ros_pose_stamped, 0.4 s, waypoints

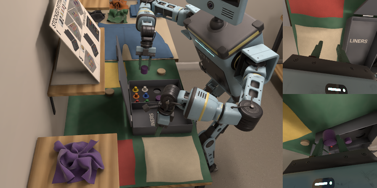R 415 -192 112, 24 39 -89, -86 51 -1, 41. L 582 272 141, 16 -8 -98, -51 -86 -1, 46. Base. Camera 1052 994 1126, -35 -66 -67, -90 44 3
right_pose: {position: {x: 0.4148, y: -0.1917, z: 0.1120}, orientation: {x: -0.484, y: 0.843, z: 0.111, w: 0.206}}
right_gripper: {position: 0.0407}
left_pose: {position: {x: 0.5820, y: 0.2719, z: 0.1412}, orientation: {x: 0.961, y: -0.262, z: 0.087, w: 0.018}}
left_gripper: {position: 0.0458}
base: {forward: 0.0000, left: 0.0000, turn_left: 0.000}

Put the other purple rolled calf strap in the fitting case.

right_pose: {position: {x: 0.3909, y: -0.0961, z: 0.1023}, orientation: {x: -0.540, y: 0.808, z: 0.128, w: 0.197}}
right_gripper: {position: 0.0358}
left_pose: {position: {x: 0.5824, y: 0.2721, z: 0.1408}, orientation: {x: 0.961, y: -0.261, z: 0.087, w: 0.018}}
left_gripper: {position: 0.0454}
